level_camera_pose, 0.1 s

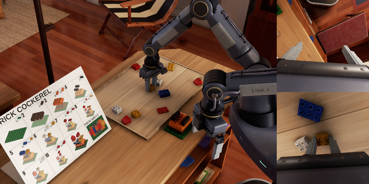R 69 1058 1326, 0 100 0, -75 0 -66, 31. L 215 816 751, 0 100 0, 38 0 -92, 110. Base. Camera 1084, 1 64 77, 100 -1 0
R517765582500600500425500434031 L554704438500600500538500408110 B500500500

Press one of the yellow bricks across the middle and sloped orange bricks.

R517763581500600500425500434000
